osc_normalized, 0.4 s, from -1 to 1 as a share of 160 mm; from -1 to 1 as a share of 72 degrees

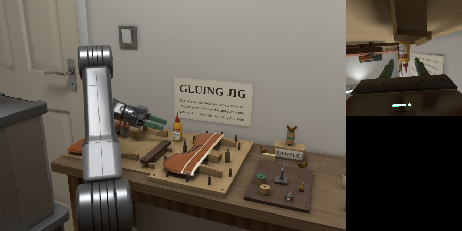R 614 196 66, 35 -90 -27, 93 36 0, 56. Base. Camera -416 -460 507, 82 48 -31, 50 -86 -1

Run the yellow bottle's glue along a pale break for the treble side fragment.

[0.100, -0.217, -0.049, 0.000, 0.000, 0.000, -0.02, 0.000, 0.000, 0.000]
